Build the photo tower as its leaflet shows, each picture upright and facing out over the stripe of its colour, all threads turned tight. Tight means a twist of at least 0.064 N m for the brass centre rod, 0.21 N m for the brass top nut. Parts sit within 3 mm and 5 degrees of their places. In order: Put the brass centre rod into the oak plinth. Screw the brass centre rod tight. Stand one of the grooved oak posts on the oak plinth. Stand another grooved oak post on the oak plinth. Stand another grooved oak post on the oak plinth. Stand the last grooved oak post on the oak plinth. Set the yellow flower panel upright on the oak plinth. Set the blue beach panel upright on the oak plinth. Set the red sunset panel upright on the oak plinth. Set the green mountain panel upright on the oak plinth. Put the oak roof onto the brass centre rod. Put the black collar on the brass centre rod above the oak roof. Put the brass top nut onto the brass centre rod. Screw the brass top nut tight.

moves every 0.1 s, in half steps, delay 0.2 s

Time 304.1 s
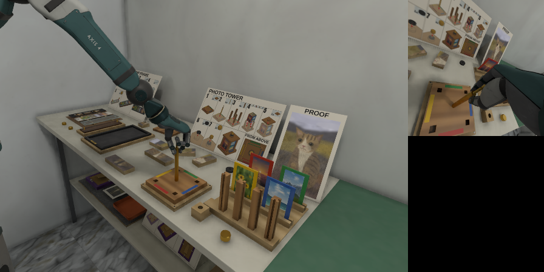C523 R483595441499600507597500523000t512535624i518557625m507544571e398479408

Rt504495500i498504500
Rt503495500i498505500
Rt499497500i502504500
Rt493499500i507501500
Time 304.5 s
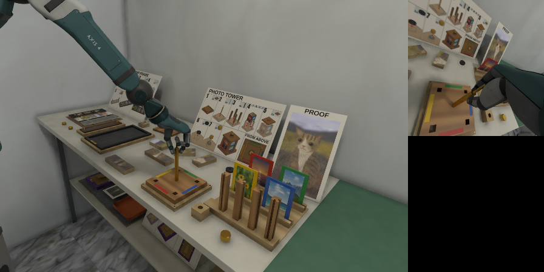C523 R482595441499600507597500523006t516531624i516560625m507544571e398479408

Rt489503500i511497500
Rt489506500i510494500
Rt495507500i505494500
Rt502510499i498491498
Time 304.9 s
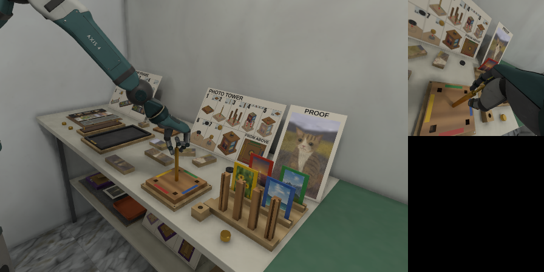C523 R482595441499600507597500523005t505532624i526559625m507544571e398479408

Rt509512498i494488496
Rt510511498i494488496
Rt510506499i496491497
Ri496492497
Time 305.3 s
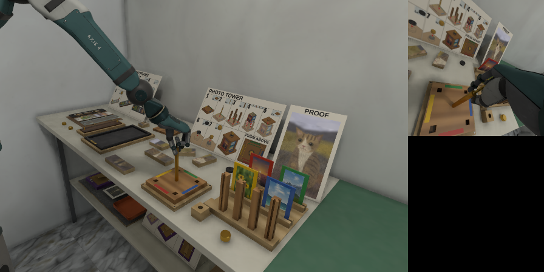C523 R483595442499600507597500523000t507540624i525554625m507544571e398479408

Rt510506498i496491496
Rt510508497
Rt510509496i496490495
Rt510510496
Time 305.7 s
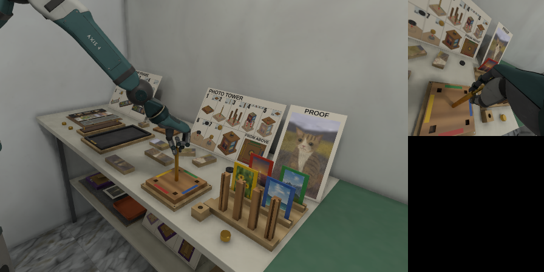C523 R483595441499600507597500523000t509537624i522556625m507544571e398479408

Rt510511496i497489495
hold
hold
Rt503497500i499503500
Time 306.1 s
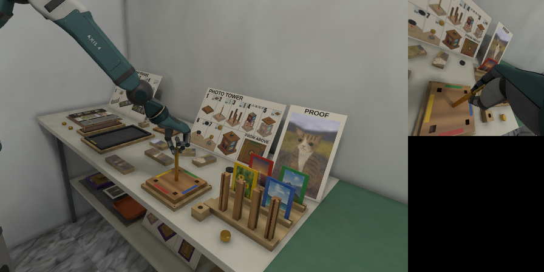C523 R483595441499600507597500523000t513535624i516556625m507544571e398480408

Rt502494500i499506500
Rt501495500i500506500
Rt496498500i505503500
Rt490502500i509499500
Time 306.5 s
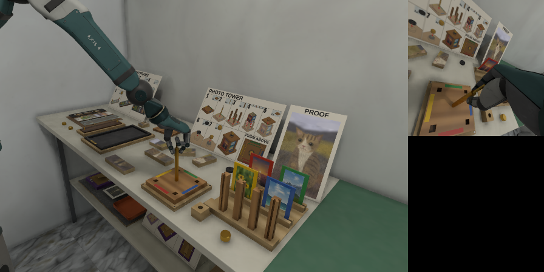C523 R482595441499600507597500523008t515530624i516562625m507544571e398479408

Rt488505500i511495500
Rt492506500i507494500
Rt500508499i502492499
Rt507511499i496489498
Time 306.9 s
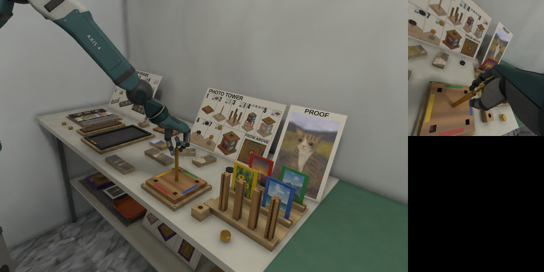C523 R482595441499600507597500523003t504534624i527558625m507544571e398479408

Rt510512498i494487496
Rt510506499i495491497
hold
Rt510506498i496491496
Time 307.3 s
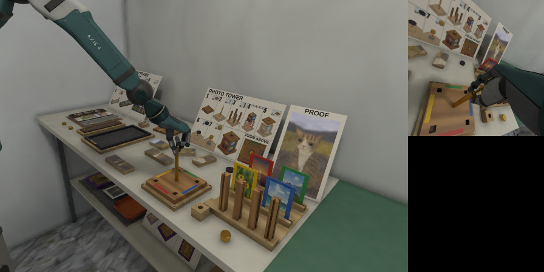C523 R483595442499600507597499523000t507539624i525554625m507544571e398479408

Ri496491496
Rt510509497i496490495
Rt510510496i496490495
hold
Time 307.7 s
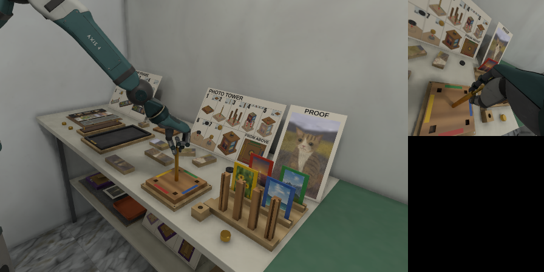C523 R483595441499600507597500523000t510536624i521556625m507544571e398479408

Rt509512496i497488496
Ri499488496
Rt503498500i498502500
Rt502495500i499505500
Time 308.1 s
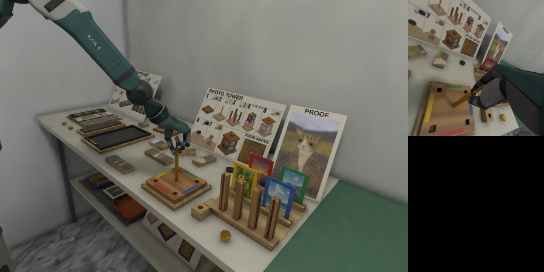C523 R483595441499600507597500523001t514535624i516557625m507544571e398479408

Rt502495500i499505500
Rt498497500i503504500
Rt492500500i508500500
Rt488504500i511497500
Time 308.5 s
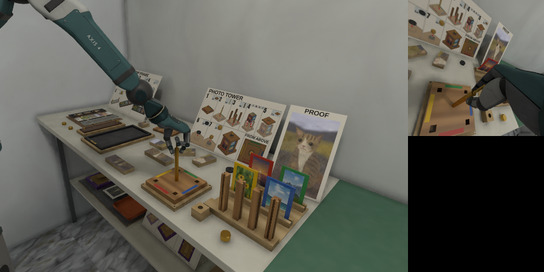C523 R482595441499600507597500523009t514530624i517562625m507544571e398479408

Rt490506500i510494500
Rt497508499i504493499
Rt504510499i497490498
Rt510512498i494488496
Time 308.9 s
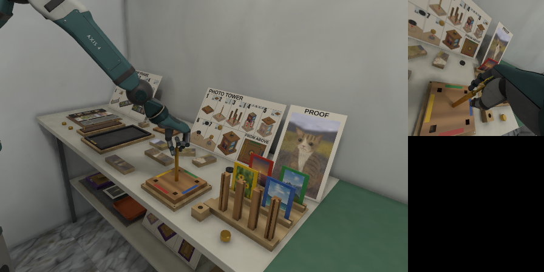C523 R482595441499600507597500523000t504536624i528555625m507544571e398479408

Rt511507499i494490497
Ri496491497
Ri496491496
Rt509507498i496491496
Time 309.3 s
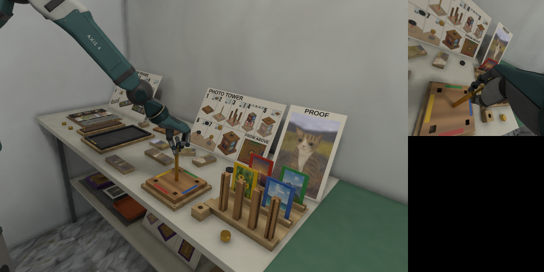C523 R483595441499600507597499523000t508538624i524555626m507544571e398479408

Rt510508497i496490495
Rt510509496i496490495
Rt510511496
hold
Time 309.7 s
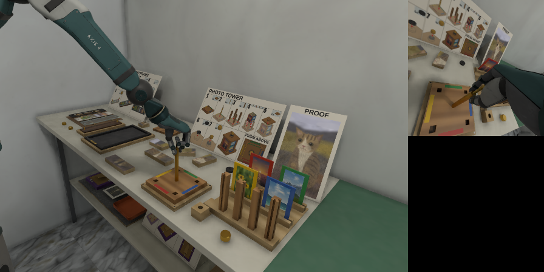C523 R483595441499600507597500523000t511536624i519556625m507544571e398479408

Ri499488496
Rt504499500i497501500
Rt504496500i498504500
Rt503494500i499505500
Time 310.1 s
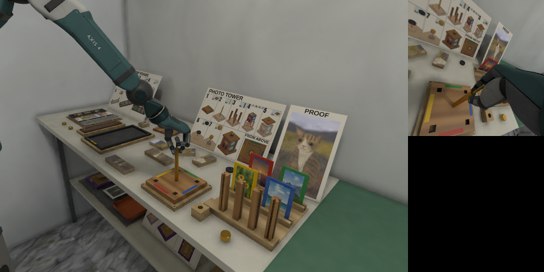C523 R483595441499600507597500523002t513534624i516558625m507544571e398479408

Rt500496500i501504500
Rt494499500i506502500
Rt489503500i510498500
Rt489506500i511495500
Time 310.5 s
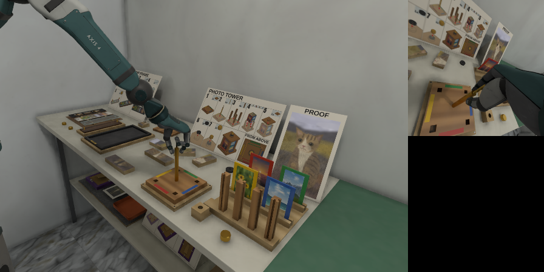C523 R482595441499600507597500523009t514530624i517562625m507544571e398479408

Rt493507500i506494500
Rt502509499i500491498
Rt508511498i495488496
Rt510512498i494487496
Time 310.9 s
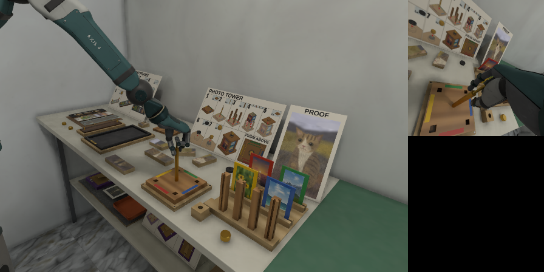C523 R483595441499600507597500523000t505538624i527554625m507544571e398479408

Rt510506499i495491497
hold
Rt510506498i496491496
hold
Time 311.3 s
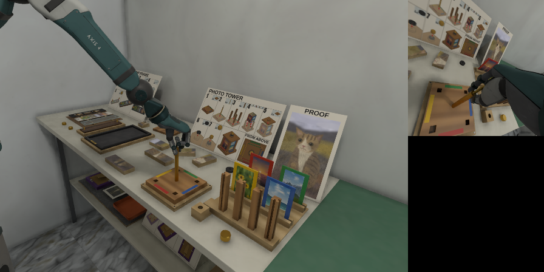C523 R483595441499600507597499523000t508539624i524555625m507544571e398479408

Rt510509496i496490495
Rt510510496i496490495
Rt510511496
hold
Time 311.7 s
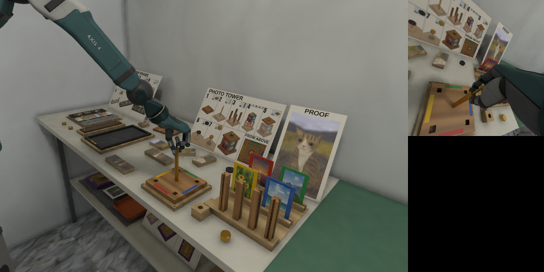C523 R483595441499600507597500523000t510536624i519556625m507544571e398480408

Rt509512496i500488496
Rt505509497i500491497
Rt504500499i499499499
Rt503494500i498505500
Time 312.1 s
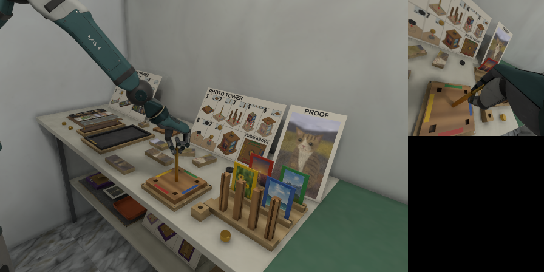C523 R483595441499600507597500523000t513535624i517557625m507544571e398479408

Ri499506500
hold
Rt500498500i500502500
Ri501501500
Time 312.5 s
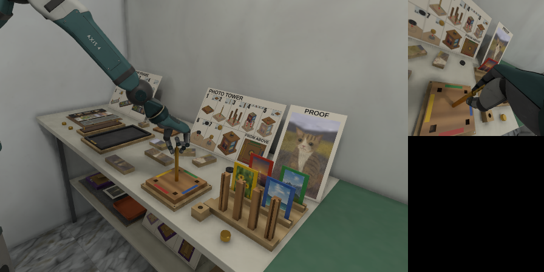C523 R482595441499600507597500523009t516530624i515562625m507544571e398479408

Rt500501500i499500500
Rt500501500i500501500m500500501
Ri499501500m500499503
Rt499500500
Rt499499500i499502500
R499502503499500503500i500502500
R497504503
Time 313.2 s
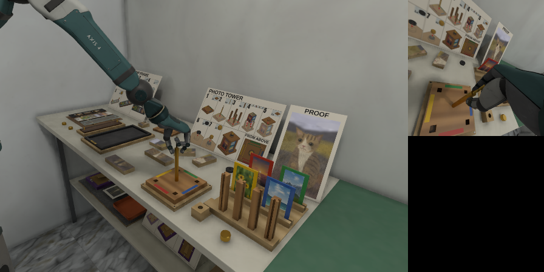C523 R483595441499600507597500523009t515530624i515563625m507543574e398479408

hold
R498502501500500500500
hold
hold
Rt500504500i500497500
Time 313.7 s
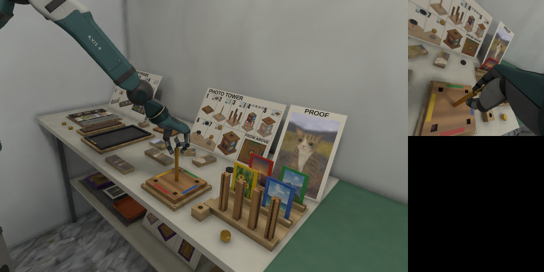C523 R482596442498600507597501523010t515529624i515565625m507543574e398480409

hold
Rt500504500i500497500
Rt500503500i500496500
Rt500503500
Rt500499500i500496500
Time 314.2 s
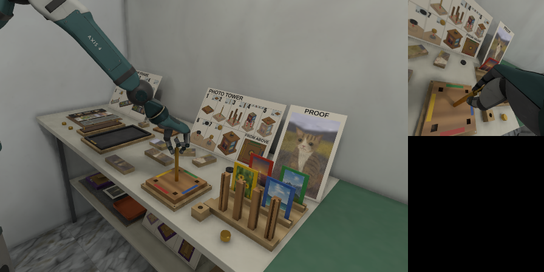C523 R482595442498600507597501523005t515533624i515561625m507543574e398480409

Rt500501500i500499500
Rt501505499i501496499m500500499
Rt501510497i501492497m500500497
Rt501512496i502490496
Rm500500497
Rt501511497i502490497m500500497
Rm500500497
Rm500500497
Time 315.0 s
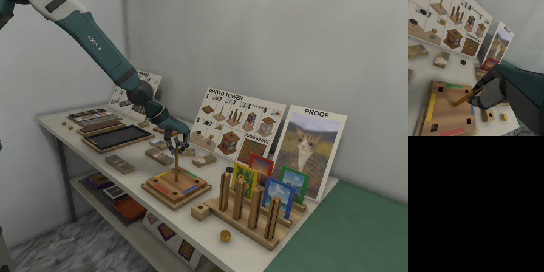C523 R482596442498600507597501523002t515535624i516559625m507544570e398480409

hold
Rm500500497
hold
R500500500m500500497
hold
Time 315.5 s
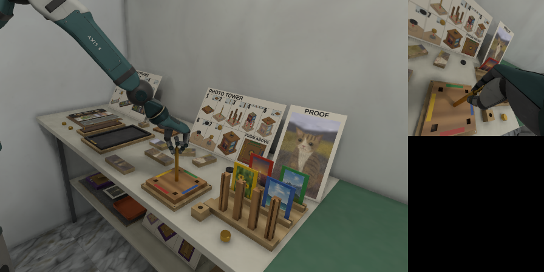C523 R482595442498600507597501523002t515535624i516559625m507544566e398480409

hold
Rm500501498
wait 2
Rt501508497i501492497m500499502
Rt500497500i500503500m500499503
Rt499495500i501505500m500499503
Rt495497500i504504500m500500503
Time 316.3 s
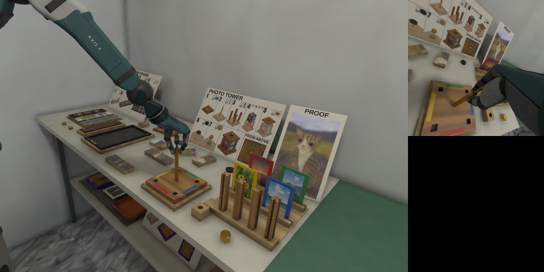C523 R482596442498600507597501523002t515535624i516559625m507544564e398480409

Rt491501500i508500500
Rt489505500i510496500m500500502
Rt492506500i508494500m500500502
Rt498507500i502493500
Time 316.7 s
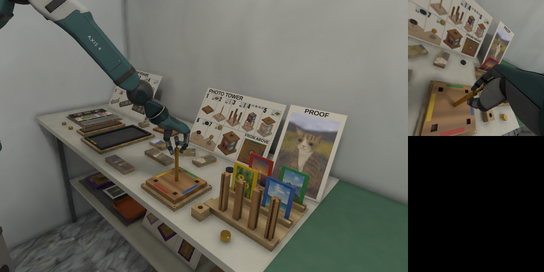C523 R482596442498600507597501523005t507533624i524561625m507544567e398480409

Rt506510499i496490498
Rt510512498i494487496m500500501
Rt511507499i495491497
Ri496492497
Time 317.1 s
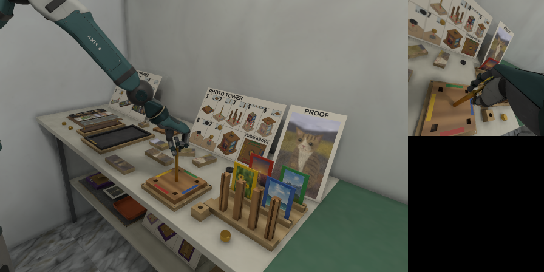C523 R482596442498600507597501523000t506540624i526555625m507544569e398480409

Rt510507498m500500501
Rt511508497i497491496
Rt511510496i496490495
Ri496490495
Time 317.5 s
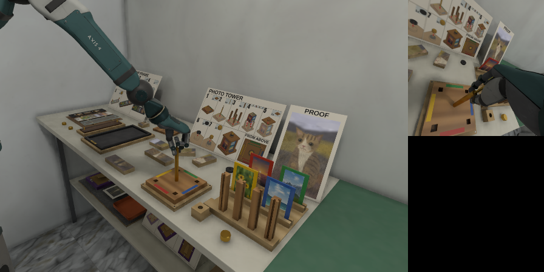C523 R482595442498600507597501523000t508538625i523556626m507544570e398480409

Rt510512496i496489495
hold
Rt509513495
Rt505499499i499501500
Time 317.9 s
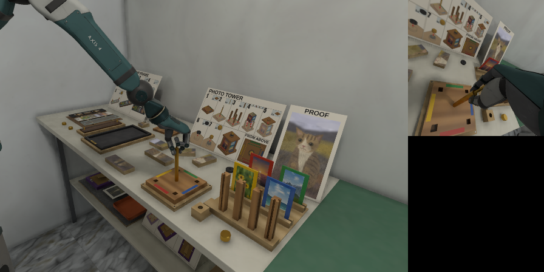C523 R482596442498600507597501523001t513535625i517558625m507544570e398480409

Rt503497499i499504500
Rt502496500i499505500
Rt498497500i501504500
Rt493499500i507501500
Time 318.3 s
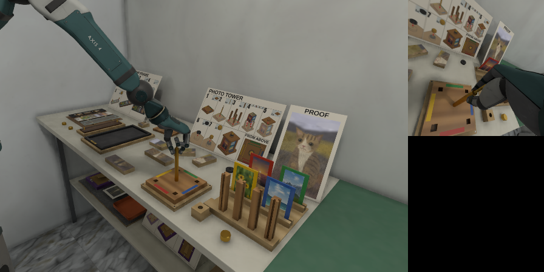C523 R482596442498600507597501523006t517532624i515561625m507544570e398480409

Rt488503500i511497500
Rt488506500i511494500
Rt494507500i506493500
Rt503510499i499491498
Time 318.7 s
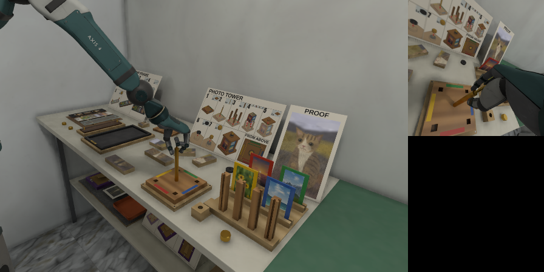C523 R482596442498600507597501523006t508532624i524561625m507544570e398480409

Rt509512498i494488496
Rt510512498i494488496
Rt510507499i496492497
Ri496492497
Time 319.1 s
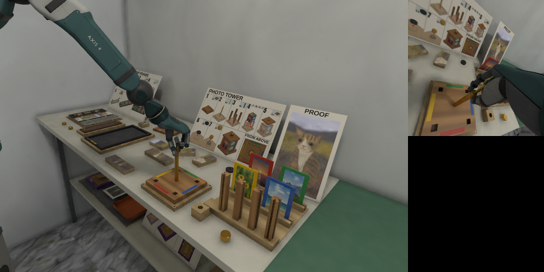C523 R482596442498600507597501523000t506539624i525554625m507544570e398480409

Rt511507497
Rt511509497i496491496
Rt511510496i496490495
Rt511511496i496490495
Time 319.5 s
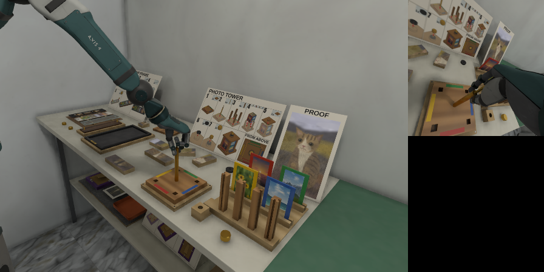C523 R482595442498600507597501523000t508537624i523556625m507544570e398480409

Rt510512495
hold
Rt507514495i500488496
Rt504498500i498503500
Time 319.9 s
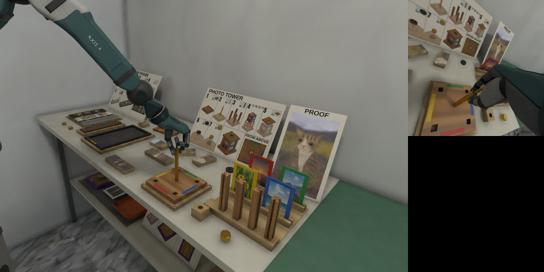C523 R482596442498600507597501523001t514535624i518558625m507544570e398480409

Rt503496500i498506500
Rt501496500
Rt495498500i504503500
Rt489501500i509498500
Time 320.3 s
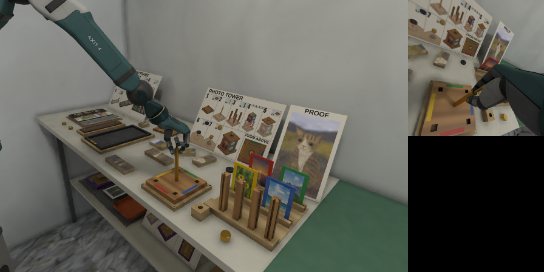C523 R482596442498600507597501523006t517532624i516562625m507544570e398480409

Rt487505500i512495500
Rt491507500i508493500
Rt499509499i502492499
Rt507511498i496489497
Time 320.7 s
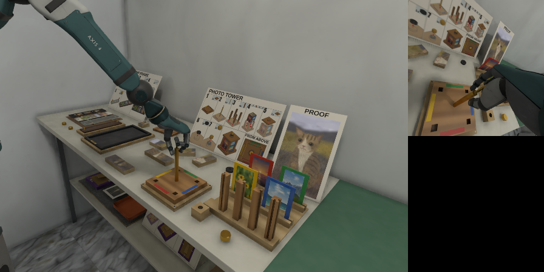C523 R482596442498600507597501523004t505533625i526560625m507544570e398480409

Rt510512498i494488496
Rt510507499i495492497
Rt510506499
Rt510506498
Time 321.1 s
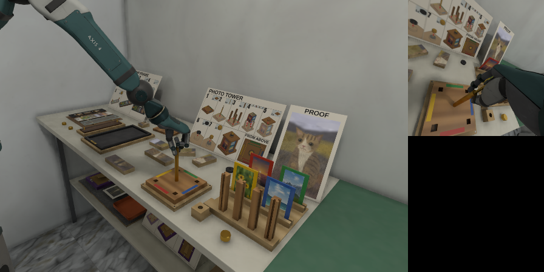C523 R482595442498600507597501523000t507541624i524554625m507544570e398480409

Ri497492497
Rt510508497i496491496
Rt510509496
Rt510510496i496490496
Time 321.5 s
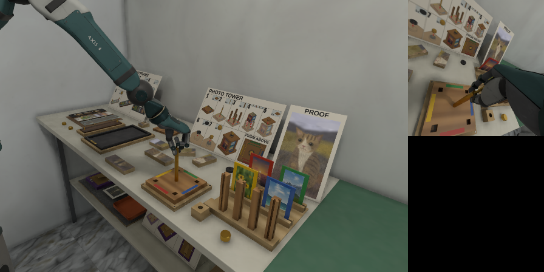C523 R482595442498600507597501523000t509539624i523555625m507544570e398480409

Rt510512496
hold
Rt505499500i499502500
Rt503496500i499505500
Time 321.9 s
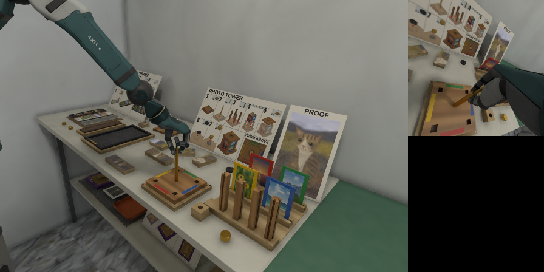C523 R482595442498600507597501523000t514535624i516557625m507544570e398480409

Rt502496500i499505500
Rt498497500i502504500
Rt492500500i508500500
Rt487504500i511496500
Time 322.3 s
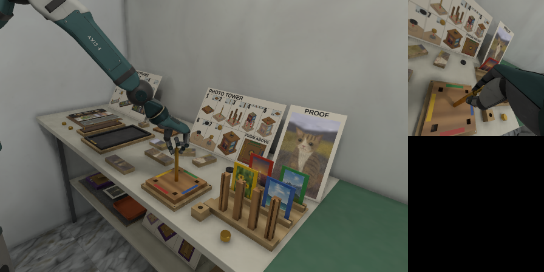C523 R482596442498600507597501523007t517531625i516563625m507544570e398480409

Rt488506500i510494500
Rt495508499i504493499
Rt504510499i498491498
Rt510512497i494488496
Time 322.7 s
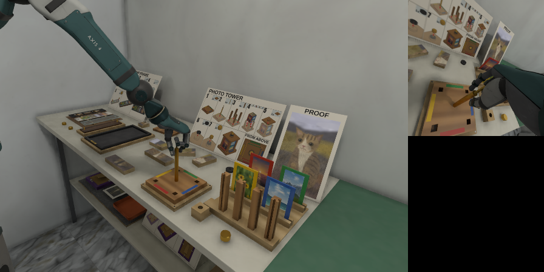C523 R482596442498600507597501523000t503536625i528557625m507544570e398480409

Rt512508499
Ri496493498
Rt510505498i497493497
Rt510507498i497492497
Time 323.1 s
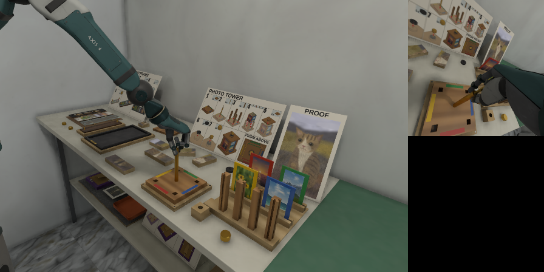C523 R482596442498600507597501523000t508541624i524554625m507544570e398480409

Rt510508497i497491496
Rt510509496i496490495
Rt510511496
Rt510512496i497489496
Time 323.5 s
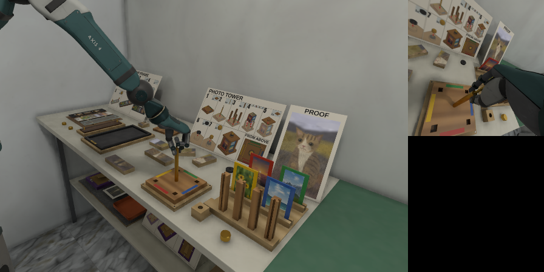C523 R482595442498600507597501523000t510537624i521556625m507544570e398480409

hold
Rt506500500i498501500
Rt504497500i499503500
Rt504496500i499505500
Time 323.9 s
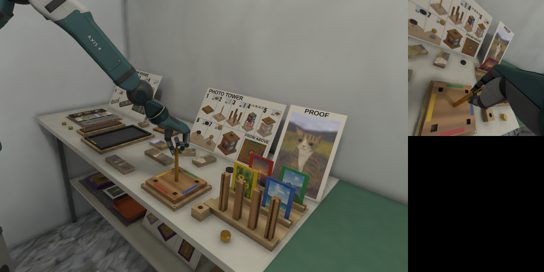C523 R482595442498600507597501523002t514534625i516558626m507544570e398480409

Rt500497499i500504499
Rt493499499i505502499
Rt488502500i510498500
Rt487506500i511495501
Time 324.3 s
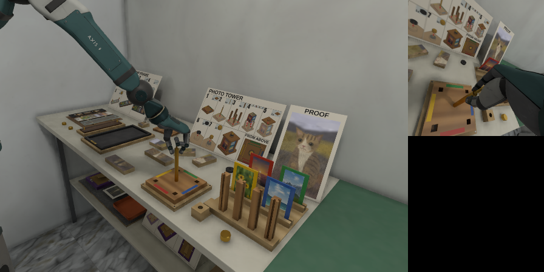C523 R482596442498600507597501523008t515531624i517563625m507544570e398480409

Rt493507500i507494500
Rt501509499i500491498
Rt508511499i495488497
Rt510512498i494488496
